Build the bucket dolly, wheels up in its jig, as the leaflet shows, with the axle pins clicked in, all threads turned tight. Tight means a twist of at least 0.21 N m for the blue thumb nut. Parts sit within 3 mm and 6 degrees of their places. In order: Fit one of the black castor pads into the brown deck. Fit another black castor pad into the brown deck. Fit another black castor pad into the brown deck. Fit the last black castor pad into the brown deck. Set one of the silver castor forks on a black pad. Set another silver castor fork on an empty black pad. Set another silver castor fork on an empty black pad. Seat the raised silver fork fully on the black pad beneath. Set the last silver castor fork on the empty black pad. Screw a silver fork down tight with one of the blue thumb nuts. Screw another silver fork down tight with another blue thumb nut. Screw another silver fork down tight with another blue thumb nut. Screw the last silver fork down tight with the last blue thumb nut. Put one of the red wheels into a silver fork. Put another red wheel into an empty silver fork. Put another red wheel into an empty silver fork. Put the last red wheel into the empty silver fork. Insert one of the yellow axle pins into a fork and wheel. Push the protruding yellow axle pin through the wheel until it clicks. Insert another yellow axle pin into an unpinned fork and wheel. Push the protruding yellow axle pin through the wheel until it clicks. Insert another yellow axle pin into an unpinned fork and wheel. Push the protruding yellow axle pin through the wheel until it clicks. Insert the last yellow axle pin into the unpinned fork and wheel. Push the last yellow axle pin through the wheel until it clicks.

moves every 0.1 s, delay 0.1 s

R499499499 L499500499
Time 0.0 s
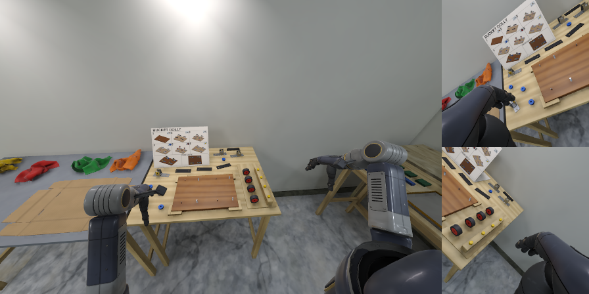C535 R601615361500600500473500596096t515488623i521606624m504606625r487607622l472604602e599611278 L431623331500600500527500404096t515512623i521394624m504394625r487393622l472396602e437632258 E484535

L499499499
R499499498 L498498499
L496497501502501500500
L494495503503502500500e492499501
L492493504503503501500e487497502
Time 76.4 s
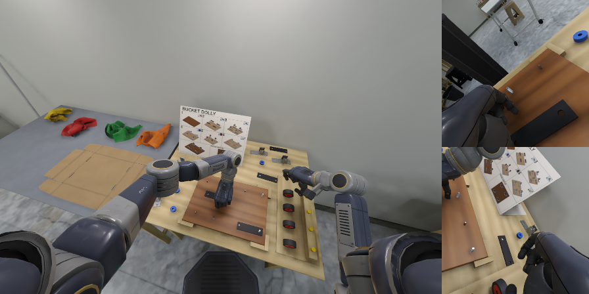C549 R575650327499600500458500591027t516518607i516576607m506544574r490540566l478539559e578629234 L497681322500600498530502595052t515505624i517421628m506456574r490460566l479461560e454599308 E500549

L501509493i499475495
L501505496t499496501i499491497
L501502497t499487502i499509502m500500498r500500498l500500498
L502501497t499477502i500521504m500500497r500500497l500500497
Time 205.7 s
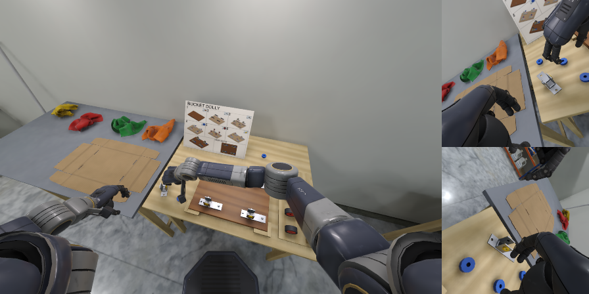C549 R438665338501595530400501502051t515514624i524580626m506580625r490540566l479539559e538599306 L398649307500600500500500400051t515486624i524421626m506420625r490460566l479461560e375552220 E500549

R455508505503491501500e446489489
R465509505503493502500e454495484
R479511504502495502500
R492509503502497501500
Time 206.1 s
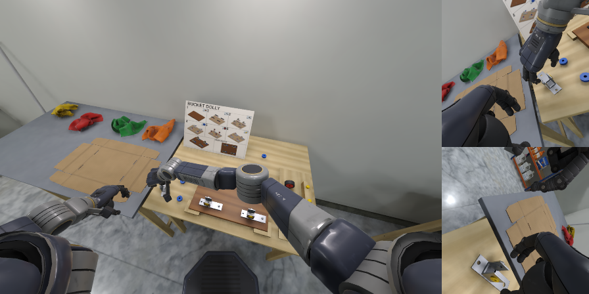C549 R422670340497594533400501490051t515514624i524580626m506580625r490540566l479539559e518597300 L398649307500600500500500400051t515486624i524421626m506420625r490460566l479461560e376553220 E500549

R499504502
hold
hold
hold
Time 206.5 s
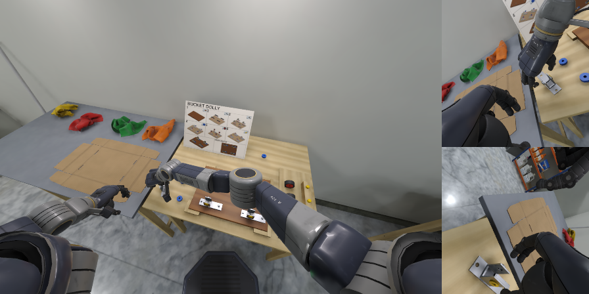C549 R421671340497594534401500489051t515514624i524580626m506580625r490540566l479539559e516597299 L398649307500600500500500400051t515486624i524421626m506420625r490460566l479461560e375553220 E500549

hold
hold
R503498499 L502499498
R504498499 L503499498
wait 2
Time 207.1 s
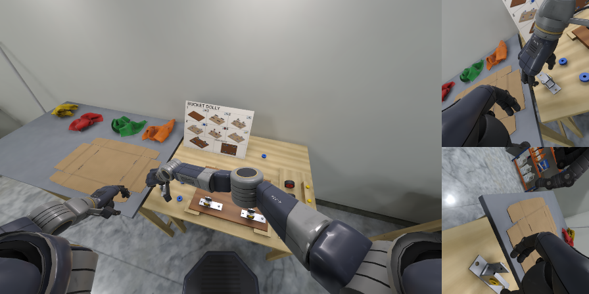C549 R422671341497594534401500489051t515514624i524580626m506580625r490540566l479539559e517597300 L398649306500600500500500400051t515486624i524421626m506420625r490460566l479461560e375553220 E500549

hold
R500505498500501500500
R500511499500502500500
R501514499500502501500
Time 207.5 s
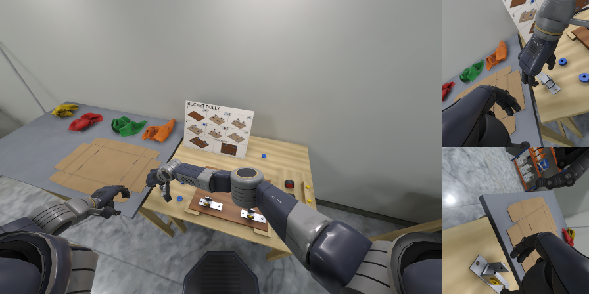C549 R422673340497594534400500490051t515514624i524580626m506580625r490540566l479539559e515598298 L398649306500600500500500400051t515486624i524421626m506420625r490460566l479461560e375553220 E500549

R501513499
R501511499
R501508498500500500500
R502504498
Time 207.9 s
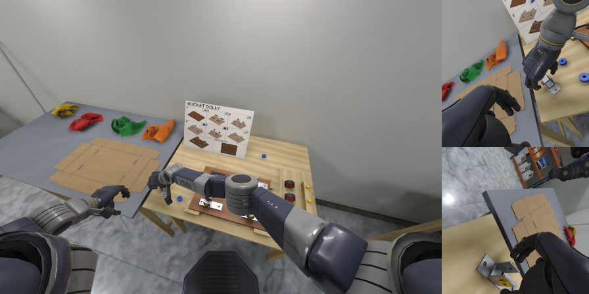C549 R422679341497594534400500492051t515514624i524580626m506580625r490540566l479539559e512600294 L398649306500600500500500400051t515486624i524421626m506420625r490460566l479461560e375553220 E500549

hold
hold
hold
R501499499t500506500i500495500m500495500
R501500499
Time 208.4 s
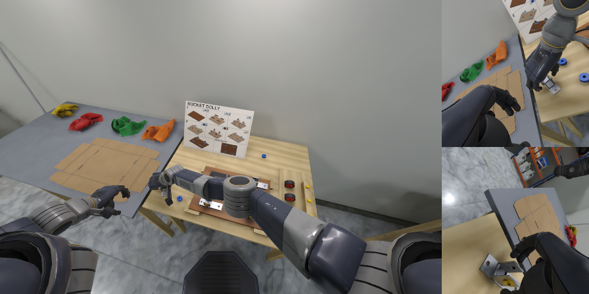C549 R422679341497594534400500492050t515514624i524580626m506580625r490540566l479539559e512600294 L398649306500600500500500400051t515486624i524421626m506420625r490460566l479461560e375553220 E500549

Ri500494500m500495500
R502499499t500504500i500494500m500495500
R502499499t500504500i500494500m500495500
R502500499t500504500i500493500m500495500
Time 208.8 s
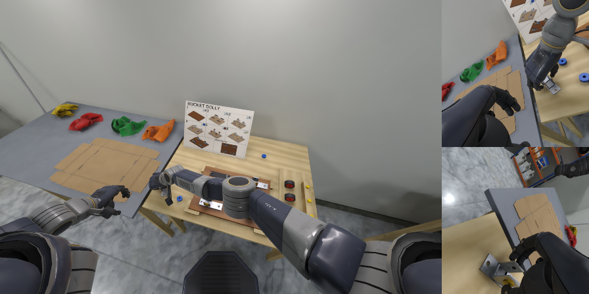C549 R422680341497594534400500492036t515520625i524572626m506572625r490540566l479539559e511600293 L398649306500600500500500400051t515486624i524421626m506420625r490460566l479461560e375553220 E500549

Rt500504500i500499500m500495500
Rt500499500m500495500
Rt501508498i499494498m500497498r500500499
Rt501515497i499490498m500495498r500500497l500500497
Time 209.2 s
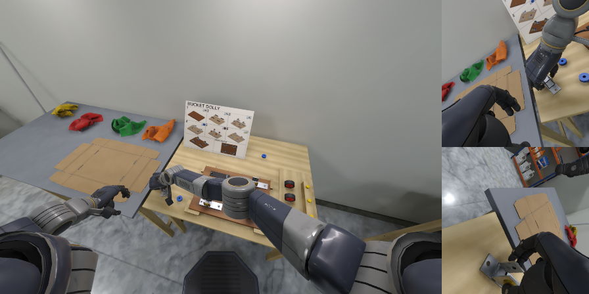C549 R422680341497594534400500492033t515521625i524570626m506568626r490540566l479539559e511600293 L398649306500600500500500400051t515486624i524421626m506420625r490460566l479461560e375553220 E500549

Rt501515497l501500497
Rt501516496m500494498r500500497
R501495498r500500497l501501498
R501488498i498491498r500500497l500500498
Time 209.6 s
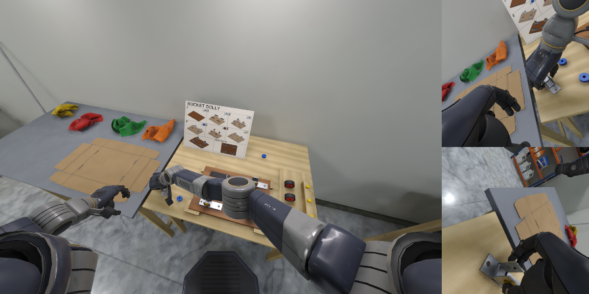C549 R422680341497594534400500492029t515524624i524568626m506568625r490540563l479539557e511600294 L398649306500600500500500400051t515486624i524421626m506420625r490460566l479461560e375553220 E500549

R505483500500502500500t501514497r500500497l500500498
R513481503500507500500r500500497l500500498
R521483504500512500500t501515496m500493497l500501498
R525487504500516500500t501517496i499489497m500492497r500501498l500501498e527493519
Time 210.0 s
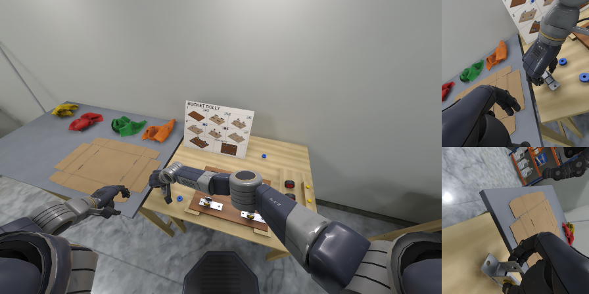C549 R425673342500594534400500499029t515524624i524568626m506568625r491540559l479540554e522598301 L398649306501600500500500400051t515486624i524421626m506420625r490460566l479461560e376553220 E500549

R526489504499518500500t502520495i499488497m500491497l500501498
R525491505499518500500t502521495r499501498
R523492506500519500500l500501499
R523492506500519500500r499501499
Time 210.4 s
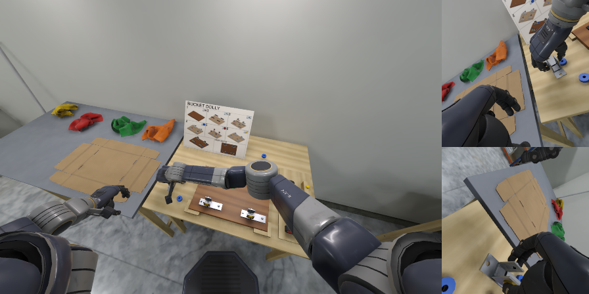C549 R436669344508594533403500525029t515524624i525568626m507568625r490541557l478541551e531598306 L398649306501600500500500400051t515486624i524421626m506420625r490460566l479461560e375553220 E500549

R523493506500519500500
R522494506500519500500
R521494505500518500500t502520494r500502499e505501501
R521495505500518500500
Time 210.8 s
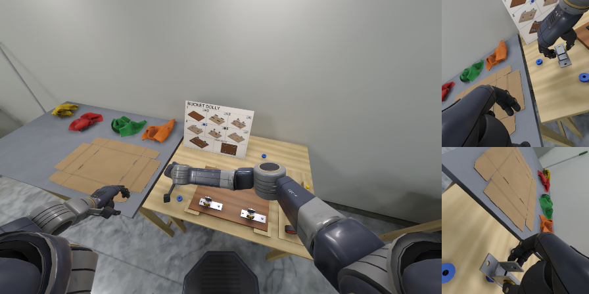C549 R446667347517594529414499551029t515524624i525568626m507568625r490542556l478542551e536600306 L398649306500600500500500400051t515486624i524421626m506420625r490460566l479461560e375553220 E500549

R521495506500518500500
R521496505500518500500
R522496505500519499500
R522496505500519499500
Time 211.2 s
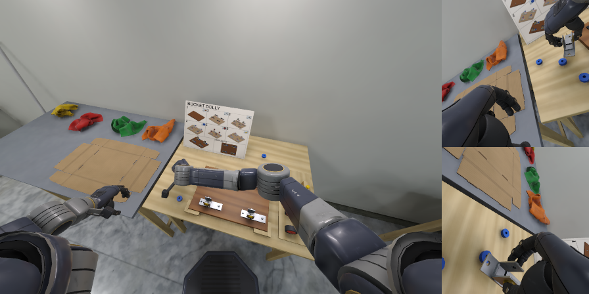C549 R456665350524594523432499573028t515524624i525568626m507568625r490543556l478542551e538601305 L398649306500600500500500400051t515486624i524421626m506420625r490460566l479461560e375553220 E500549

R521496505500518500500
R521497506500518500500e499499501
R521498506500518500500e498498501
R522497506500518500500e498499500
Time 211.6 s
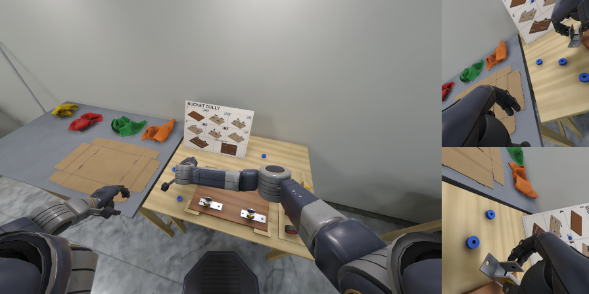C549 R465664353529594515455500589028t515524624i525568626m507568625r490543556l478542551e539602305 L398649306500600500500500400051t515486624i524421626m506420625r490460566l479461560e375553220 E500549

R523498505500518500500e498500500
R523499506500518499500
R523499506500518499500
R524498506500518500500
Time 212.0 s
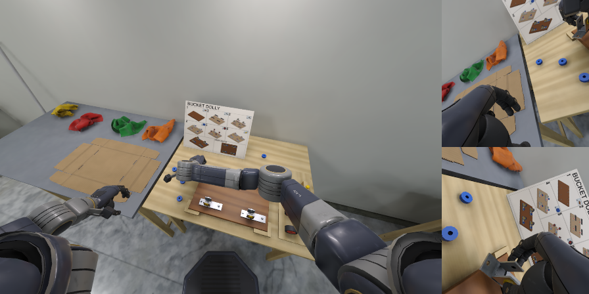C549 R475664355532594506481500598028t515524624i525568626m507568625r490543556l478542551e539602305 L398649306500600500500500400051t515486624i524421626m506420625r490460566l479461560e375553220 E500549

R526500506500518500500
R527501507500518500500
R526502507500518500500
R525503507500516500500t503520494i497488496
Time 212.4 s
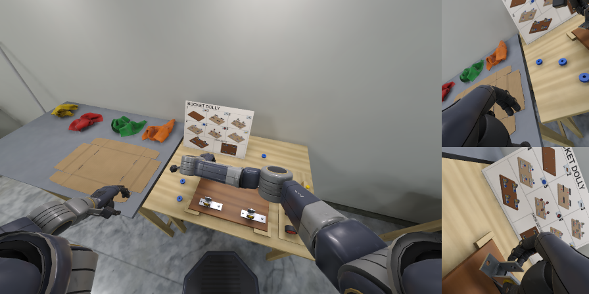C549 R486664358532595497509500600028t515524624i525568626m507568625r490543556l478542551e540603304 L398649306500600500500500400051t515486624i524421626m506420625r490460566l479461560e375553220 E500549

R520506505500513500500
R512508502500510500500
R505507500500506499500
hold
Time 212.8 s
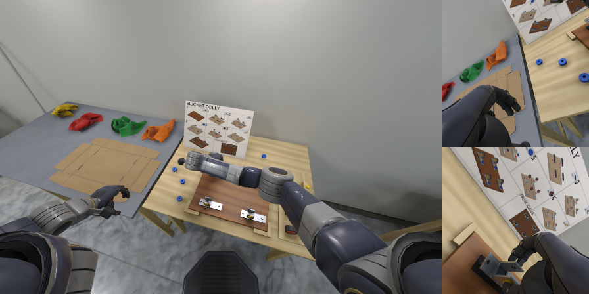C549 R492668360531595491527500596029t516524624i524568625m507568625r490543556l478542551e538603304 L398649306500600500500500400051t515486624i524421626m506420625r490460566l479461560e375553220 E500549

R501499499
hold
hold
R501499500499499497500
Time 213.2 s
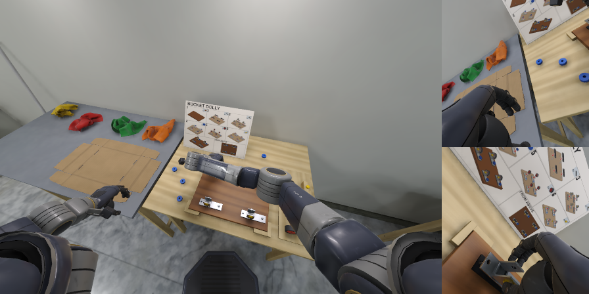C549 R493668360532594491528500596029t516524624i524568625m507568625r490543556l478542551e538603304 L398649306500600500500500400051t515486624i524421626m506420625r490460566l479461560e375553220 E500549

R501500501498499494500
R500500501497500493500
R500499501498500493500
R501499500499500495500
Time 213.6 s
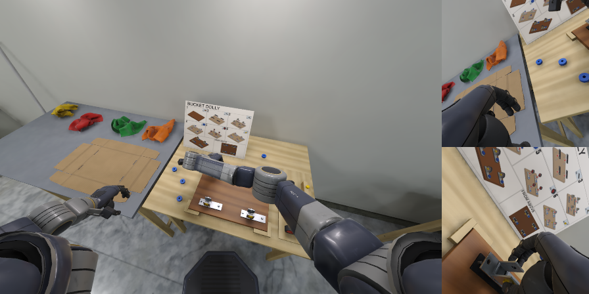C549 R493669361540591488527501596029t516524624i524568625m507568625r490543556l478542551e531601304 L398649306500600500500500400051t515486624i524421626m506420625r490460566l479461560e375553220 E500549

R502501499
R501502499t501520495
R501503499
R501505499
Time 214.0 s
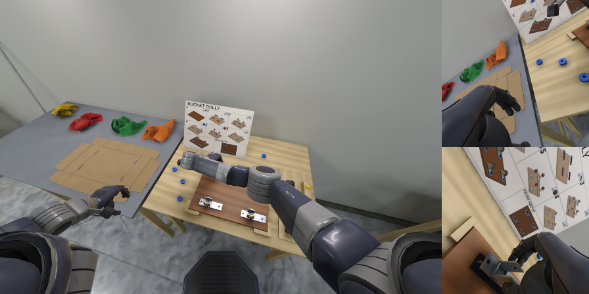C549 R493669361543590487527501596029t516524624i524568625m507568625r490543556l478542551e530601303 L398649306500600500500500400051t515486624i524421626m506420625r490460566l479461560e375553220 E500549

R501507499
R501508498
R501508498
R502509498
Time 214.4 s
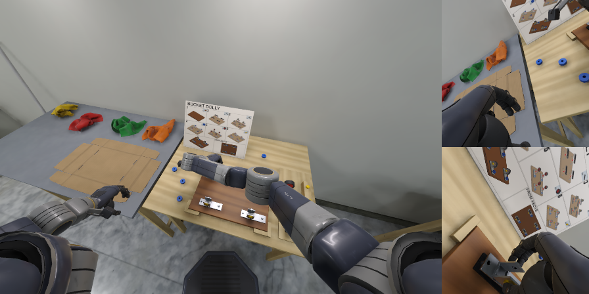C549 R493672361543589487527501596028t514524624i524567625m506568625r490543556l478542551e528601303 L398649306500600501500501400051t515486624i524421626m506420625r490460566l479461560e375553220 E500549

R502509499i499491498
L501500501
hold
hold
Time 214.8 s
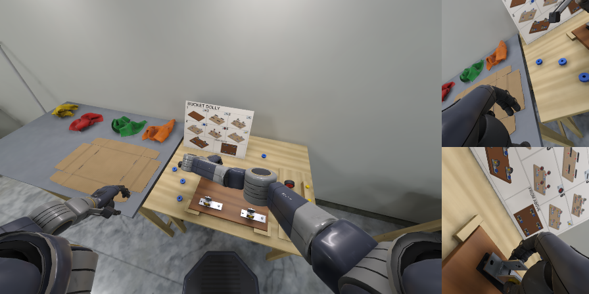C549 R493674361543590487527501596024t514526624i524565625m507567625r490543556l478542551e527602302 L398649307500600500500500400051t515486624i524421626m506420625r490460566l479461560e375553220 E500549

Rt503519495i498489498m499490497
hold
hold
hold
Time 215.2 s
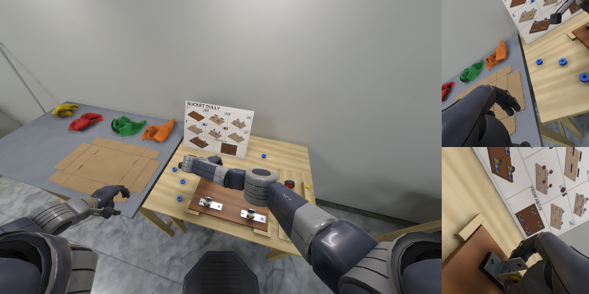C549 R493674361543590487527501596023t515527624i523565626m506566625r490543556l478542551e527602302 L398649306500600500500500400051t515486624i524421626m506420625r490460566l479461560e375553220 E500549

hold
hold
hold
R501494498
R501489498
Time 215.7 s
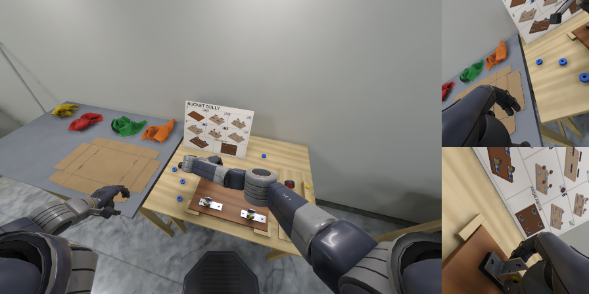C549 R493674361543590487527501596023t515527624i523565626m506566625r490543556l478542551e528602302 L398649306500600500500500400051t515486624i524421626m506420625r490460566l479461560e375553220 E500549

R501487499
R502487499e505495506
R501488499e505494505
R501489499t500519494m500491496
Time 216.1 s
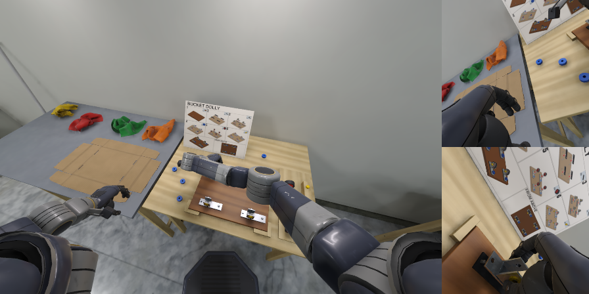C549 R493669361543590487527501596023t516527624i523565626m506565625r490543556l478542551e531600304 L398649306500600500500500400051t515486624i524421626m506420625r490460566l479461560e375553220 E500549

R501493499
hold
hold
hold
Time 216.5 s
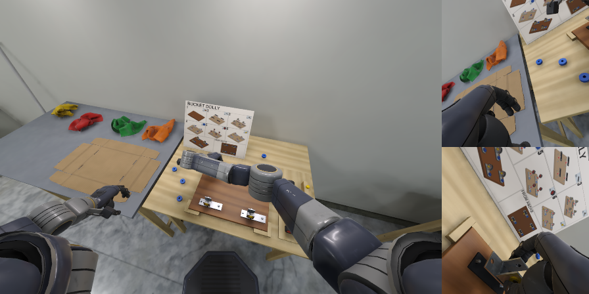C549 R493667361543590487527501596023t515527624i523565626m506565625r490543556l478542551e531600304 L398649306500600500500500400051t515486624i524421626m506420625r490460566l479461560e375553220 E500549

hold
hold
R501499500
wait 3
R500500497501499503500
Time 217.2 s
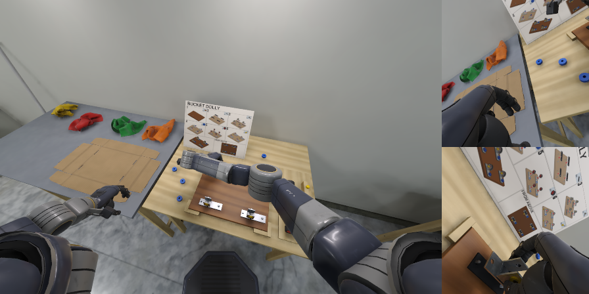C549 R493667361543590487527501596023t515527624i523565626m506565625r490543556l478542551e531600304 L398649306500600500500500400051t515486624i524421626m506420625r490460566l479461560e375553220 E500549

R499502496502499505500
R499503496502499505500
R498502496501499505500
R499501497501500504500
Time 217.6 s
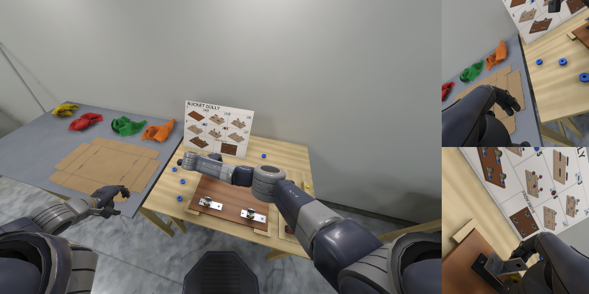C549 R492669360537592490526500597023t515527624i523565626m506565625r490543556l478542551e535602304 L398649306500600500500500400051t515486624i524421626m506420625r490460566l479461560e375553220 E500549

hold
hold
hold
R502499501499499497500
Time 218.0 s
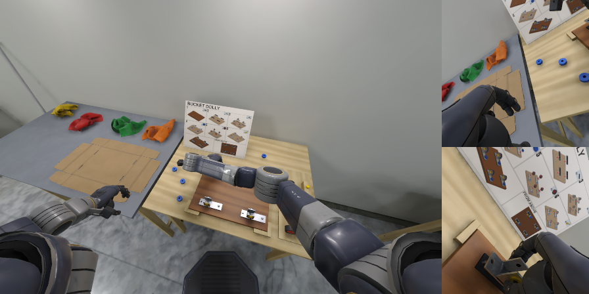C549 R491669360535593490526500597023t515527624i523565626m506565625r490543556l478542551e536602304 L398649306500600500500500400051t515486624i524421626m506420625r490460566l479461560e375553220 E500549

R503500502498499494500
R501499501499499496500
hold
hold
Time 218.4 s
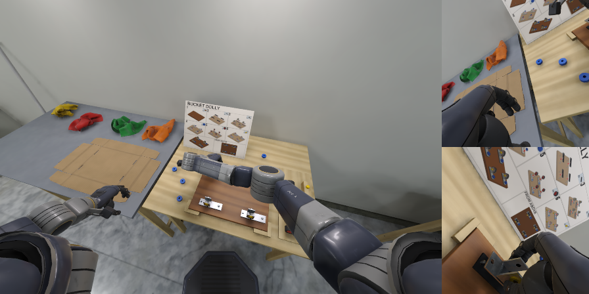C549 R492669361540591489525501597023t515527624i523565626m506565625r490543556l478542551e533601304 L398649306500600500500500400051t515486624i524421626m506420625r490460566l479461560e375553220 E500549

hold
R503500498503500502500
R504501497505499504500
R504501497505499505500
R503501497505500505500
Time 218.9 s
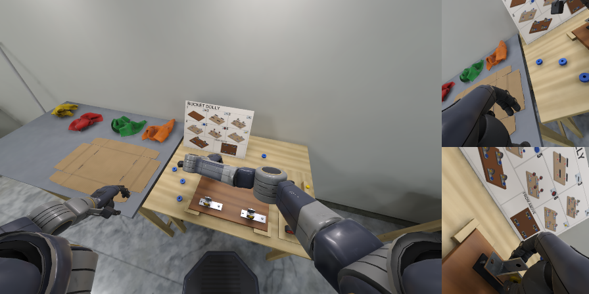C549 R493670360536593494524497597023t515527624i523565626m506565625r490543556l478542551e538604303 L398649306501600500500500400051t515486624i524421626m506420625r490460566l479461560e375553220 E500549

R502501497503500503500
R501502498
R501503499
R501503499
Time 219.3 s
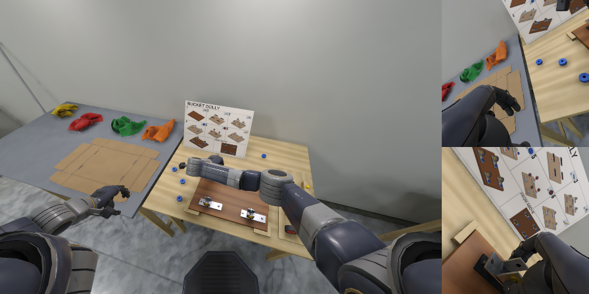C549 R493671360533594497524495597023t515527624i523565626m506565625r490543556l478542551e540605303 L398649306500600500500500400051t515486624i524421626m506420625r490460566l479461560e375553220 E500549

R501505499
R501507499
R501508499t500519495i500490497
R501507499
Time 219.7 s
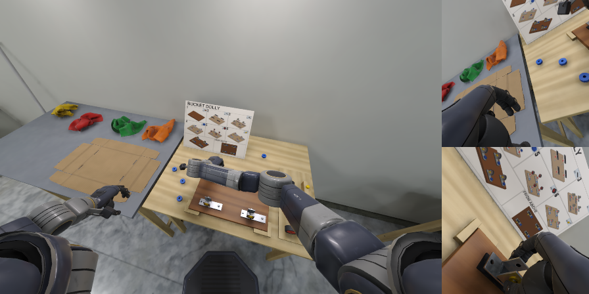C549 R493674360533594497524495597023t515527624i523565626m506565624r490543556l478542551e539606302 L398649306500600500500500400051t515486624i524421626m506420625r490460566l479461560e375553220 E500549

R501506499
R501507499t501519494m500493498
R502507499
hold
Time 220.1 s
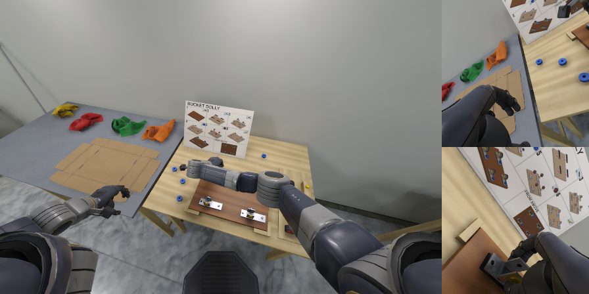C549 R493675361533594498524494597023t513527624i525564625m506565624r490543556l478542551e538606302 L398649307500600501500501400051t515486624i524421626m506420625r490460566l479461560e375553221 E500549

hold
Rt504518495i498491497m499491496
R501499498
R501496499
